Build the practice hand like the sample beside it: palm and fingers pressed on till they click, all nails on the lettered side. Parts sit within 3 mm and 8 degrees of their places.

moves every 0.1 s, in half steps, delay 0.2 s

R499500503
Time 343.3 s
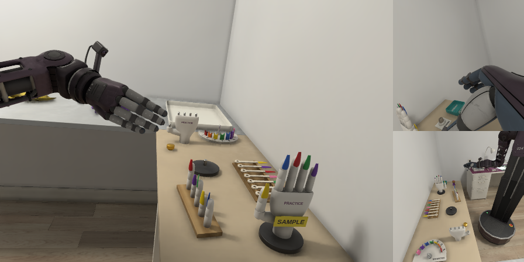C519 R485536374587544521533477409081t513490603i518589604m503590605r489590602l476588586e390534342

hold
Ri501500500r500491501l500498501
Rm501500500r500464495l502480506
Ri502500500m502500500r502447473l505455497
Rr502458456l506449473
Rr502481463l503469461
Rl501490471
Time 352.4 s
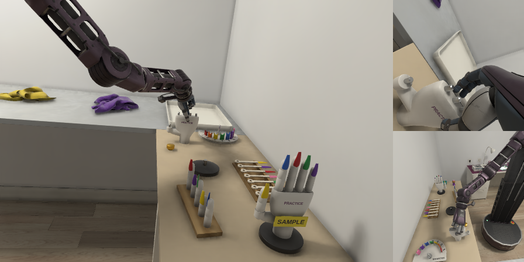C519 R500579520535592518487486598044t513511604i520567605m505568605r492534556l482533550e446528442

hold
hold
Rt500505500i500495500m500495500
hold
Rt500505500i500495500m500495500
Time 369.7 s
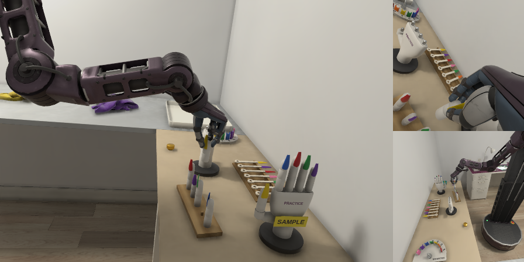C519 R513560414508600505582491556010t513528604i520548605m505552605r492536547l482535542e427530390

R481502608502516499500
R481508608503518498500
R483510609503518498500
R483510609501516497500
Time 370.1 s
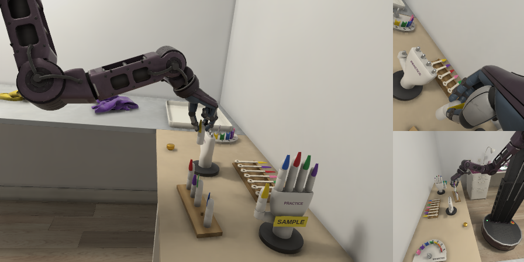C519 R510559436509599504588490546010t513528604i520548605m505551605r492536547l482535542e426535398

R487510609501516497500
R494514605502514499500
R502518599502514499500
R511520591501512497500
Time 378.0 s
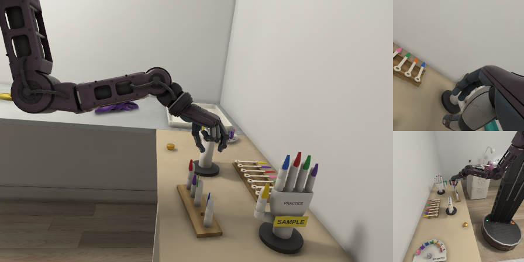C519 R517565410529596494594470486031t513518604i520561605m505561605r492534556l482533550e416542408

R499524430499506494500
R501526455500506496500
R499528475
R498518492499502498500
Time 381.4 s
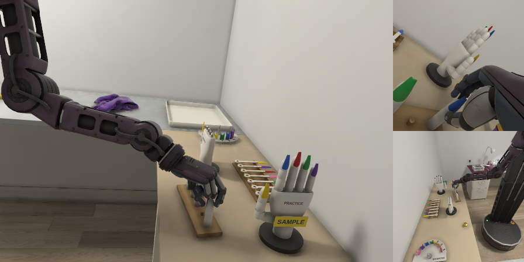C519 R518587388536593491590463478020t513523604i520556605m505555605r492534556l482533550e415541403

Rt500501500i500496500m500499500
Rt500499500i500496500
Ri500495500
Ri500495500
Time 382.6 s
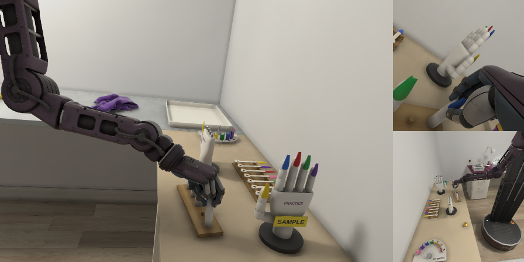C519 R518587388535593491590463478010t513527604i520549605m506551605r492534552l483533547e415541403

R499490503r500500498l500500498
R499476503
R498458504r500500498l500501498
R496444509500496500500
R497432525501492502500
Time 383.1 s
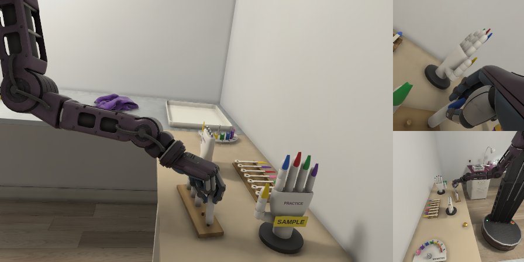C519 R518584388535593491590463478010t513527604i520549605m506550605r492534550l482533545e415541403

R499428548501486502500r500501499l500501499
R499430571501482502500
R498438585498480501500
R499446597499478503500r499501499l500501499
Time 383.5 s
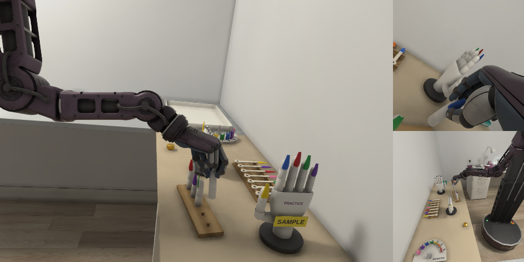C519 R518570395535593494592464484010t513527604i520549605m506550605r492534548l482534543e413540399

R497456603499476503500
R497464605501476502500t501511497i499495499m499494498
R498468607501474502500t501512496m499493497r500501499
R498468607499474503500t501513496i499494498
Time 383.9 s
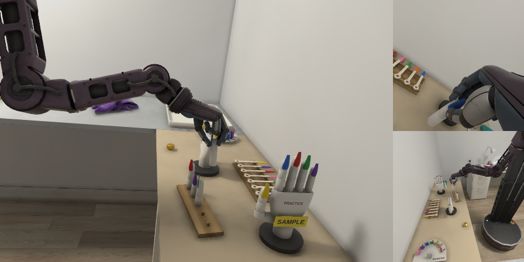C519 R518560415534594499594466500010t513527604i520549605m506550605r491535547l482535543e416540401

R497468605499474503500t501512496
R497470605502476503500t500510497i499495498m500495498
R496472608502476503500t500509497i499497498
R498474607501476502500i499497499
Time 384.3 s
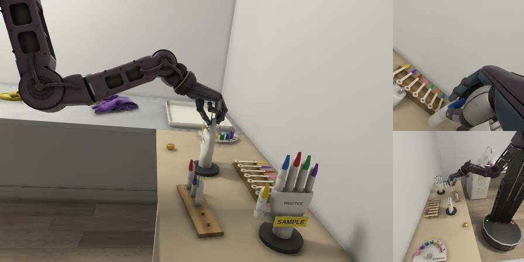C519 R518553437532595505593468517009t513528604i520548605m505550605r492536547l482535542e422540406

R497478603501478502500
R498486593501484502500t500511497i499495499
R497494579500488500500t500509497
R497506560500490500500i499496498
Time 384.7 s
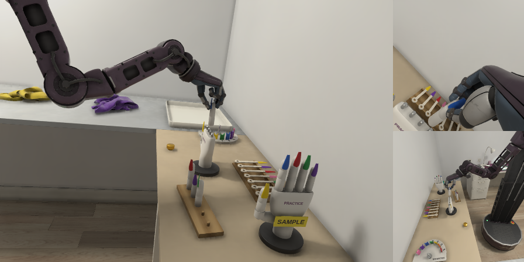C519 R518549459529595510590469531010t513527604i520549605m505550605r492536547l482535542e430538413

R498518539500492500500
R497520518i499497499
hold
hold
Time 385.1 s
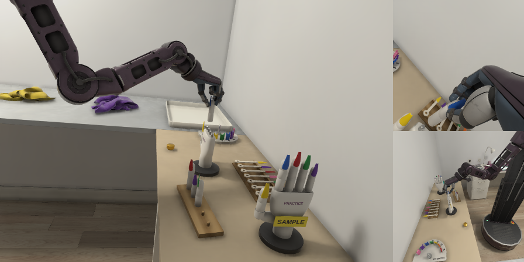C519 R518551471528595512588470537010t513527604i520548605m505550605r492536547l482535542e433538420

hold
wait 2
R499500498
hold
hold
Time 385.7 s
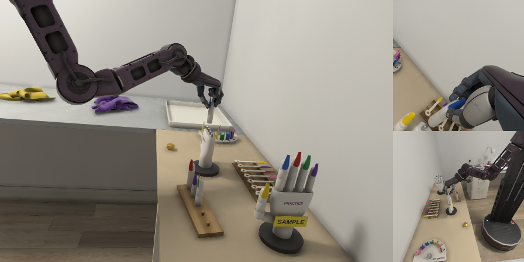C519 R518552471528595512588469537010t513527604i520549605m505550605r492536547l482535542e433538420

hold
R497500502498500501500
R495502503497498502500
R496502505497498502500
R496504505496498500500
R496504505
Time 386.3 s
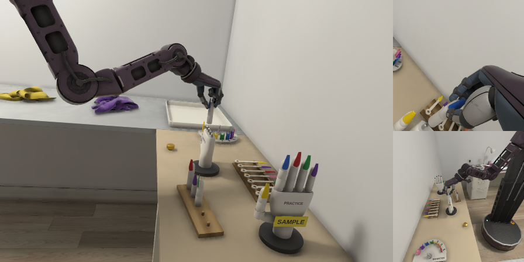C519 R518552471527596511588471538010t513527604i520549605m505550605r492536547l482535542e433538420

R496506505498500501500
R497508502
R498508501
R498508501
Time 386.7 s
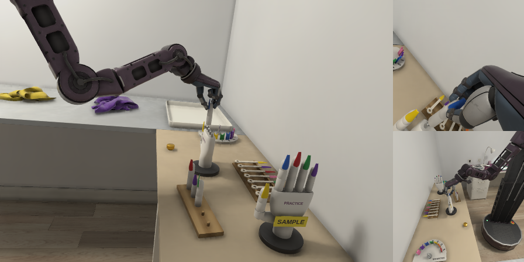C519 R517553471526596509588472539010t513527604i520549605m505550605r492536547l482535542e433538420

R497508502
R497508502
R498506501
R497506499
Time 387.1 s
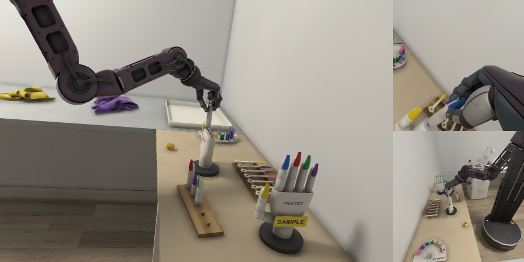C519 R517555472526596509588472539010t513527604i520549605m505550605r492536547l482535542e433538421

R497506499
R498504501
R498502501t499509497i500496498
hold
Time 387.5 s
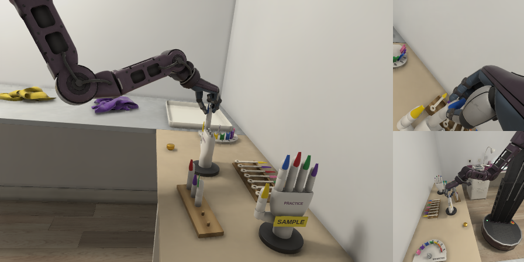C519 R517557472526596509588472539010t513527604i520549605m505550605r492536547l482535542e432538421

hold
R498502501
R498506501
R498510501
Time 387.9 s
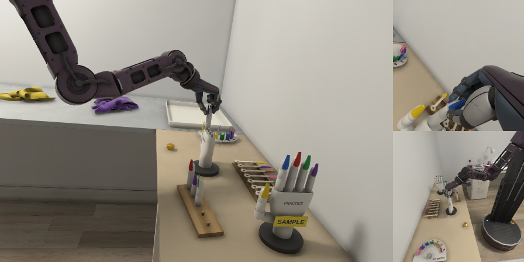C519 R517557472526596509588472539010t512527604i520548604m505550605r492536547l482535542e432538421

R497512499
R498514501t501510497i499496499m500494497
R500518500t501511497i498495499m500492497
R500520500i498494498
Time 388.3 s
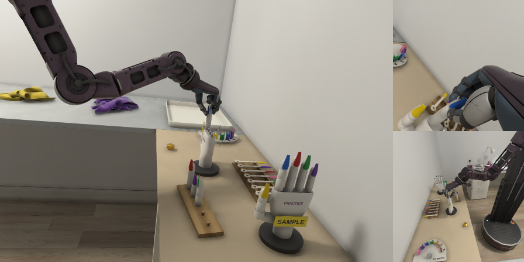C519 R517558472527596510588472539009t512528604i520548604m505551605r492536547l482535542e432538421

R498520501
R498518501t502510498i499493498
hold
R500510500
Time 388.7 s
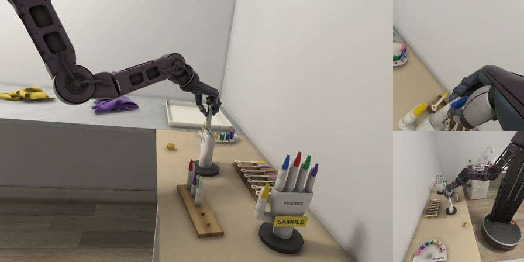C519 R517559472527596510588471539008t512529603i520549605m505551605r492536547l482535542e432539421

R498500501
R498494501
R498490501
R498490501t501509497i498495498m500493497
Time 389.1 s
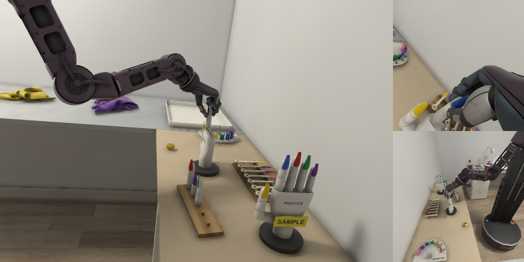C519 R517559471526596509588472539009t512529604i521548605m505550605r492536547l482535542e432539421

Rt501509497m500494497
Rt501510497
Rt502512496i499494498m500493497
Rt501510497i499496498m500495497
R496490500t500503499i500499499m500498499
Rt500499500i500501500m500501500
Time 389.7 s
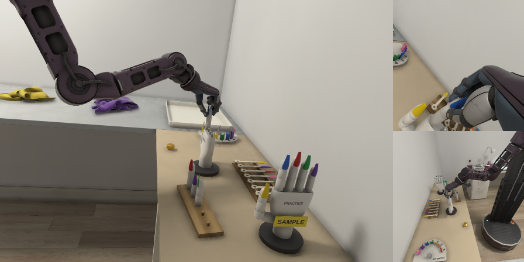C519 R518559472526596509588473539009t512527605i520548605m505550605r492536547l482535542e432539421

R497490499t500497500i500503500m500503500
R497490499t500495500i500505500m500505500
R497480499t500490499i500512500m500511499r500499504l500499503
R497468499t500493500m500509500r500499503l500499502
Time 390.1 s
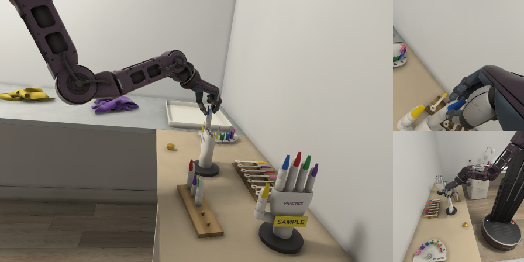C519 R517557472526596509588472539015t512525605i520550605m506552606r492536547l482535542e432538421

R498452497i500506500m500505500r500498506l501498505
R494446487500498500500r500500503l500499502
R487466456502496499500t501500500r500500503l501498503
R480498425501496497500r500500502l500499502
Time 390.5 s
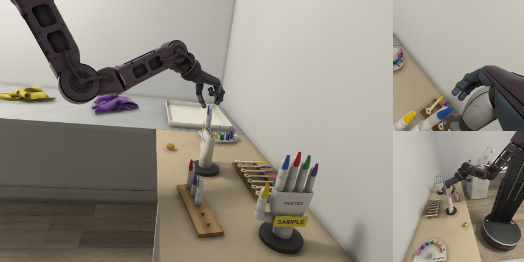C519 R517549471526596510588472539032t512517605i520561605m506561605r492534552l482533546e434537420

R478526406502494496500
R477542401502492496500r500500502l500500501
R478550403503492498500r500500501l500500501
R479554408503492498500
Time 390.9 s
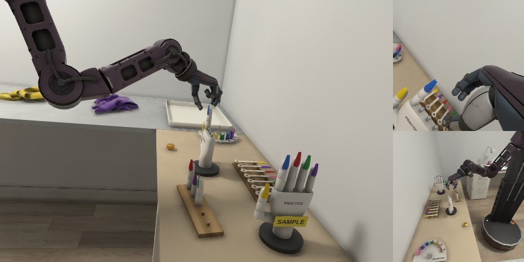C519 R514550455528595512586470542032t513517604i520561605m506561605r492534554l482532549e429538409

R479554412502492496500
R480554418502492496500
R483550431
R488548446502496499500l501501501
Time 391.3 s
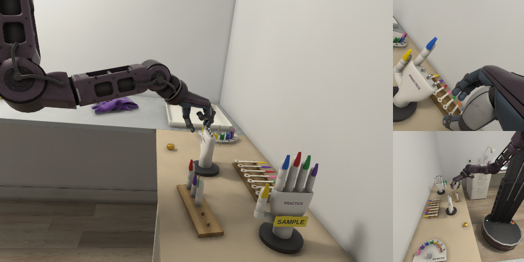C519 R509561436529594516582467547032t513517604i520561605m506561605r492534555l482532549e418535392

R492544467
R495536484
R496520498
R497506502499500498500
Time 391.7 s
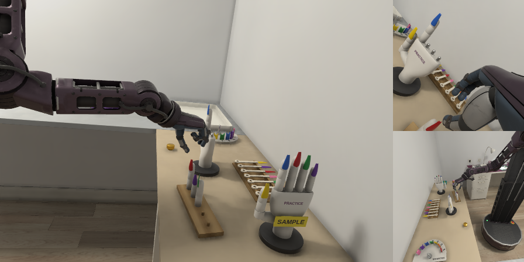C519 R507571426529594518581466548032t513517604i520561605m506561605r492534555l482533550e414531383

hold
hold
hold
hold
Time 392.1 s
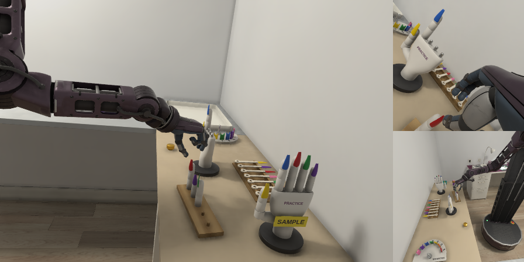C519 R507573425530594517580465548032t513517604i520561605m506561605r492534555l483533550e413531383

hold
R499498506
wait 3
R498516501503498501500
R498532501503496501500
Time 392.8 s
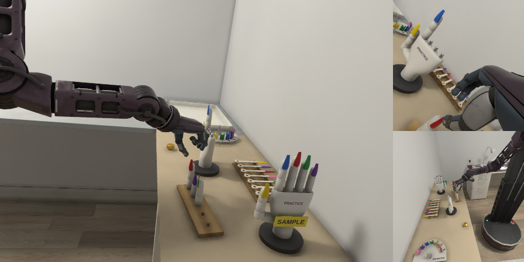C519 R507573426530594517580465548032t513517604i520561605m506561605r492534555l483533550e413531384

R498544501
R498546501
R498540501
R498530501
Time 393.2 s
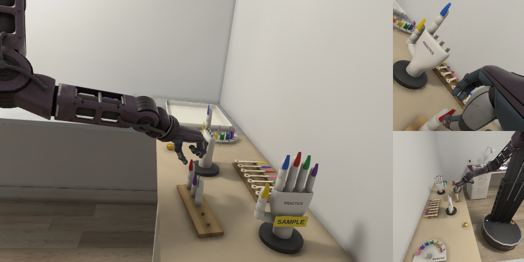C519 R507580426529594519580465549032t513517604i520561605m506561605r492534555l483533550e415531383

R498516501
hold
hold
R498498504
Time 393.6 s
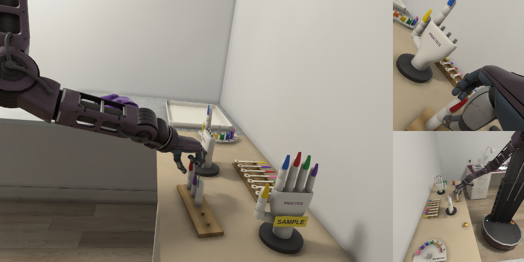C519 R507585426529594519580465549032t513517604i520561605m506561605r492534555l483533550e417530384

hold
hold
Rt500505500i500496500m500495500
hold
Rt500505500i500496500m500495500
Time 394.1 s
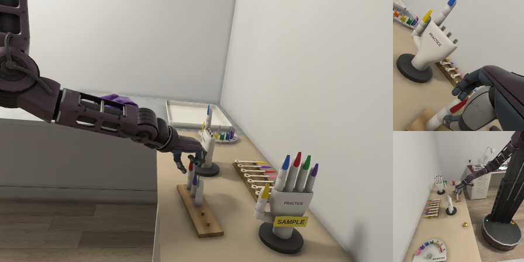C519 R507585426529594519580465549031t513517604i520561605m506561605r492534555l483533550e417531384

Rt500504500i500496500m500495500
Rt500504500i500496500m500495500
Rt500504500i500496500m500495500
Rt500504500i500496500m500494500
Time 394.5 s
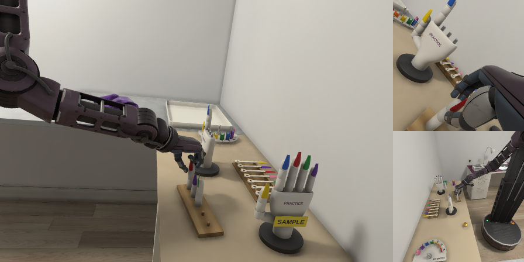C519 R507585426529594519580465549019t513523605i520555605m506554605r492534555l483533550e417531384

Rt500504500i500496500m500494500
Rt499500500i500496500m500500499
Ri500495500
Ri500495500
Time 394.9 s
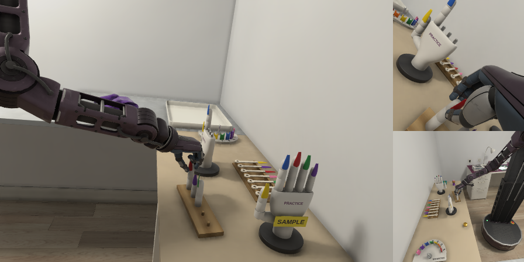C519 R507585426529594519580465549012t513526605i520550605m506550606r492534555l483533550e417531384

hold
Rt501507498i499499499m500497499l500500499
Rt502511497i499498498m499496498r500500498l500500498
Rt501509498i499499499m499496499
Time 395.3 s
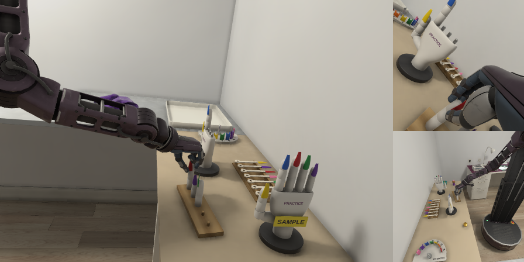C519 R507585426529594519580465549012t512525605i521547606m506551605r492534555l482533550e417531384

Rt501509498i499497499r500500498l500500498
Rt501509497i499495498m500495498r500500498l500500498
Rr500500498
Rr500500498l501500498
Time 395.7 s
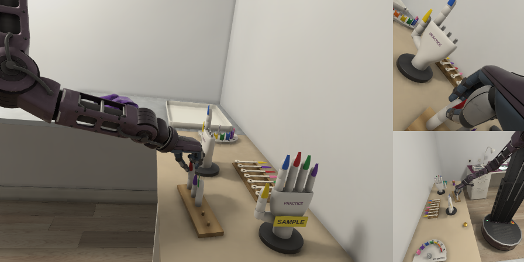C519 R507585426529594519580465549010t513528604i520548605m505551605r492534553l482533548e417531384

R498496501i499496499r500500498
R498484501
R498468504r500500498l500500498
R499450514500504500500
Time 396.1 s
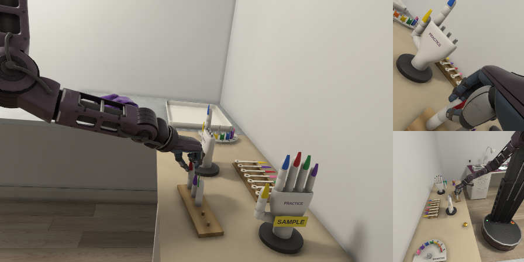C519 R507585426529594519580465549009t513527604i520547605m505550605r492534550l483533546e417531384

R503438524498512501500
R510430543499522503500t500509498r500501498l500501499
R515430559499530503500
R516432568499536503500
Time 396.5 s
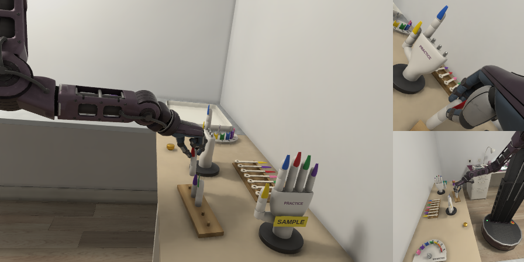C519 R508574429530594517583466545009t513527604i520547605m505550605r492534549l482533544e414533386

R518436571497540502500
R518440571497540502500t501511497i499495498m500494498r499501499l500501499
R519444573499538503500t501513496i499494498
R518446576499538503500t500509497i499496498m500496498
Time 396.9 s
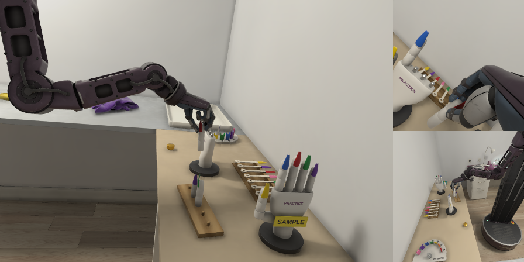C519 R512560442531595509592468522009t512527604i520547605m505550605r492535547l482534543e415543408

R518448576497534502500r500501500
R518456571498530501500
R517470562498524501500t501511497m500495498
R511494545498516501500t501509498m500495499
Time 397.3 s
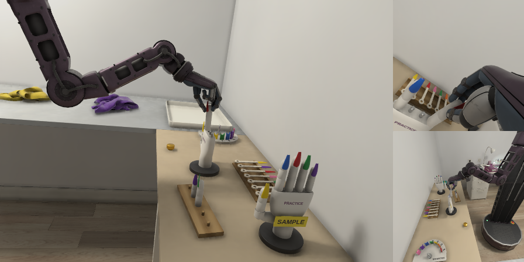C519 R516550457530595500595470498009t512527604i520547605m505550605r491536547l482535543e422543433

R504512526498508501500t501510497i499496499
R499514510t501509497
hold
hold
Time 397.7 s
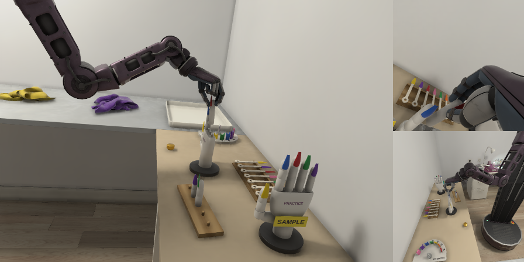C519 R518549466528596497595471488009t512527604i520547605m506550605r492536547l482535543e425540446

hold
hold
hold
R498500497
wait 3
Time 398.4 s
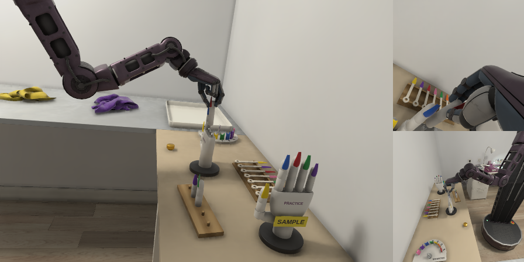C519 R518550466529596497595471488009t512527604i520547605m506550605r492536547l482535543e425540446

R498500501500504500500
R499502503497512502500e500492531
R501502506494516506500
R500502507495516508500e505482546
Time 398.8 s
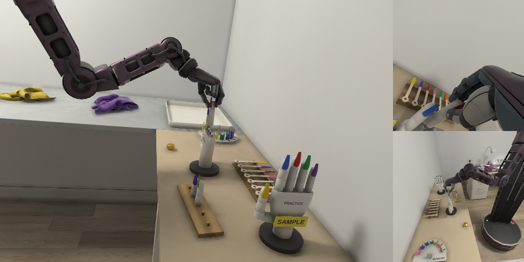C519 R518550465528596496595471486009t512527604i520547605m506550605r492536547l482535543e425540446

R500504504496512505500
R499506503
R498506501
R497508499
